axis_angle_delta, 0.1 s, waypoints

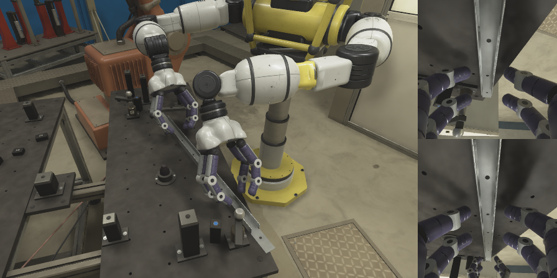R 796 -112 56, 25 50 -83, -92 39 -4, 61, tips 29 -43 234, 29 44 235, -29 44 235, -29 -44 235. L 957 275 56, 26 52 -81, -92 38 -5, 61, tips 29 43 235, 29 -44 234, -29 -44 234, -29 44 234. Camera 1452 559 684, -63 -49 -60, -61 79 0

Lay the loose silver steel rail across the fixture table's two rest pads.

right position: 0.1 0.0 -1.7; rotation: -0.56 -0.15 0.81 0.5; gripper: 3.2; thumb: 0.0 1.5 0.0; index: 0.0 -1.7 0.0; middle: 0.0 -1.7 0.0; ring: 0.0 1.7 0.0
left position: 0.1 0.0 -1.6; rotation: -0.37 -0.51 -0.78 0.3; gripper: 3.2; thumb: 0.0 -1.7 0.0; index: 0.0 1.5 0.0; middle: 0.0 1.5 0.0; ring: 0.0 -1.6 0.0
